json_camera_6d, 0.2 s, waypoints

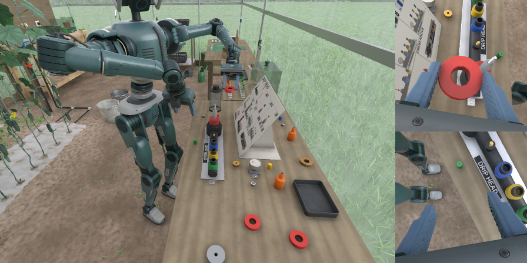R -53 -83 826, 16 52 84, 94 18 -29, 66. L 166 -228 1037, -12 97 -19, -98 -9 16, 52. Base. Camera 648, -1 -83 -56
{"right": {"position": [-0.053, -0.083, 0.826], "rotation": [0.305, -0.835, 0.458, 0.938, 0.181, -0.294], "gripper": 0.066}, "left": {"position": [0.166, -0.228, 1.037], "rotation": [-0.133, -0.210, -0.969, -0.984, -0.091, 0.155], "gripper": 0.052}, "base": [0.000, 0.000, 0.000]}

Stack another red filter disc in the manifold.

{"right": {"position": [-0.053, -0.082, 0.826], "rotation": [0.317, -0.830, 0.458, 0.933, 0.189, -0.305], "gripper": 0.066}, "left": {"position": [0.122, -0.192, 1.022], "rotation": [-0.292, -0.236, -0.927, -0.913, -0.220, 0.344], "gripper": 0.047}, "base": [0.000, 0.000, 0.000]}
